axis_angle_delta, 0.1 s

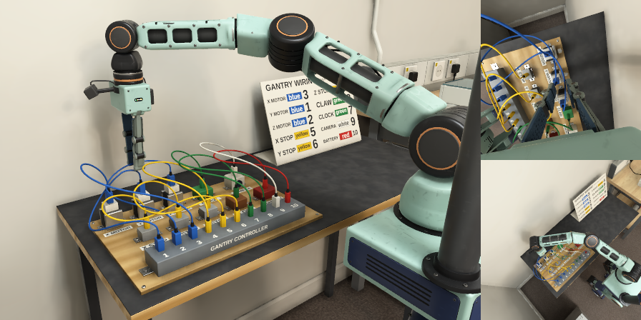R 582 356 154, 0 2 -100, 100 2 0, 27. Base. Camera -309 676 514, 76 -53 -37, -58 -82 -1

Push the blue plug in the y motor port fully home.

position: 0.0 -0.4 3.6; rotation: -0.56 -0.81 0.16 0.2; gripper: 5.0
base: 0.0 0.0 0.0
